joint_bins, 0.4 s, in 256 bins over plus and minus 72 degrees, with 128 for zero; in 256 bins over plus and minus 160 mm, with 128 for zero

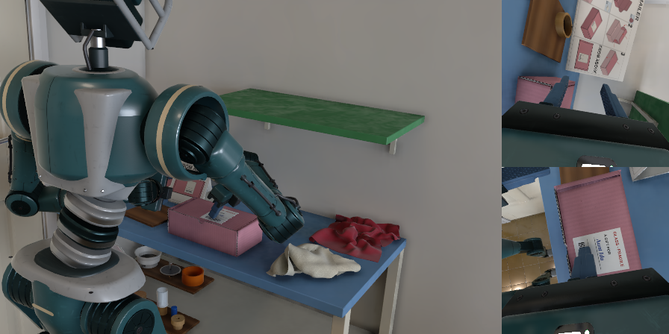R joints 40 19 -54 89 59 -74 -40, 461 15 92, 5 51 -86, 100 -2 5, 0. L joints 6 27 -55 119 -51 -84 162, 432 169 142, 89 34 -29, 31 -1 95, 60. Torso joints 439. Base. Camera -759 -839 726, 81 49 -31, 53 -85 5

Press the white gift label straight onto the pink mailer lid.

129 129 128 131 128 126 130 0 128 128 128 128 128 128 128 139 128 128 128 128
